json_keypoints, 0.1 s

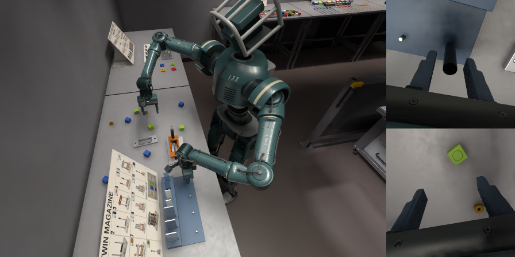R 422 -298 126, 0 0 -100, 94 -34 0, 72. L 431 172 66, 0 0 -100, -34 -94 0, 40. Base. Camera 626 581 919, -34 -58 -74, -86 51 -1
{"right": {"points": [421.7, -298.0, 246.1, 378.7, -282.9, 126.0, 465.0, -313.7, 126.2]}, "left": {"points": [431.2, 171.9, 186.1, 420.8, 144.0, 66.1, 441.0, 200.3, 66.2]}, "base": [0.0, 0.0, 0.000]}

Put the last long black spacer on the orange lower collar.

{"right": {"points": [421.8, -298.2, 246.0, 378.8, -283.1, 125.9, 465.1, -314.0, 126.1]}, "left": {"points": [431.4, 172.0, 179.9, 421.2, 144.0, 59.9, 441.4, 200.2, 59.9]}, "base": [-0.2, 0.1, 0.000]}
